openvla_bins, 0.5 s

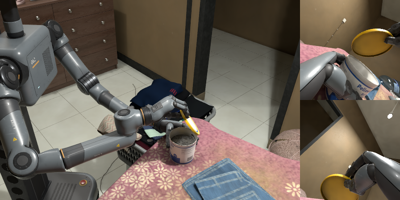R 122 43 1074, 81 32 49, 52 -78 -35, 0, tips 17 33 123, 24 50 123, 6 49 124, -13 48 121. L 125 169 1165, 16 69 -71, -98 17 -7, 96, tips 16 7 123, 29 -109 122, 6 -103 125, -17 -99 121. Camera 859, -1 -83 -56

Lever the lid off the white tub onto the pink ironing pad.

85 143 93 128 128 128 0 128 127 129 128 128 128 128 128 128 128 127 128 128 128 128 128 128 128 219 128 128 128 128 128 128 128 128 128 128 128 128
